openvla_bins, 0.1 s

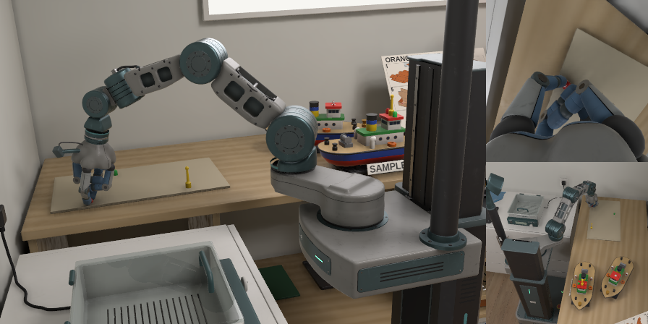R -404 90 1426, -20 92 35, 10 -33 94, 9, tips 0 -14 158, -23 0 97, 0 14 157, 14 0 131. Base. Camera 557, -4 -94 -32

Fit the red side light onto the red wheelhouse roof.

129 129 126 126 116 123 14 128 128 128 128 128 128 128 128 128 128 128 128 128 128 128
